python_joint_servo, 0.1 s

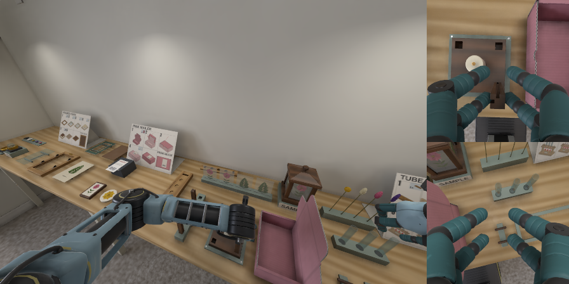R joints 62 73 -50 118 -114 89 -37, 506 -342 1140, 45 -11 -88, -24 -97 0, 23, tips 19 -19 131, 19 20 131, -19 20 131, -19 -20 131. L joints 58 28 -80 115 -143 93 -8, 447 40 976, 42 1 -91, 2 -100 0, 18, tips 19 18 131, 19 -17 132, -19 -15 131, -19 15 131. Torso joints 797. Base. Head 21 30. Camera 138 30 1522, 81 31 -51, 35 -94 0
right.servo_j([1.083, 1.278, -0.866, 2.065, -1.982, 1.553, -0.646])
right.gripper.move(0.023)
right.move_thumb(0.019, -0.019, 0.131)
right.move_index(0.019, 0.020, 0.131)
right.move_middle(-0.019, 0.020, 0.131)
right.move_ring(-0.019, -0.020, 0.131)
left.servo_j([1.019, 0.481, -1.399, 2.004, -2.490, 1.629, -0.137])
left.gripper.move(0.018)
left.move_thumb(0.019, 0.018, 0.131)
left.move_index(0.019, -0.017, 0.132)
left.move_middle(-0.019, -0.015, 0.131)
left.move_ring(-0.019, 0.015, 0.131)
torso.move(0.797)
base.move(0.000, 0.000, 0.000)
head.move(0.362, 0.528)

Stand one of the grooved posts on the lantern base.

right.gripper.move(0.024)
right.move_thumb(0.019, -0.020, 0.131)
left.gripper.move(0.024)
left.move_thumb(0.019, 0.020, 0.131)
left.move_index(0.019, -0.020, 0.131)
left.move_middle(-0.019, -0.010, 0.127)
left.move_ring(-0.019, 0.010, 0.127)
